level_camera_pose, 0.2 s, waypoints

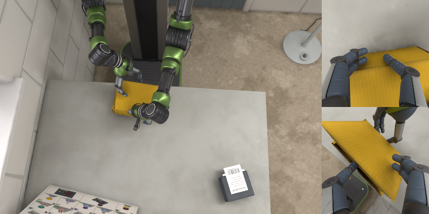R -144 1303 515, 28 81 -52, -75 -16 -64, 79, tips 0 -50 145, 12 46 147, -12 46 147. L -107 1378 389, -8 99 6, -92 -10 37, 35, tips 0 27 145, 12 -26 147, -12 -26 146. Base. Camera 1435, -1 95 31, 100 1 0
R464826379528581448425484436079t500500500i500500500m500500500 L473844347492599506408490537035t500500500i500500500m500500500 B500500500

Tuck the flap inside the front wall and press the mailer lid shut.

R464828378524580446425480437064t500504501 L473845347492599507408490537036
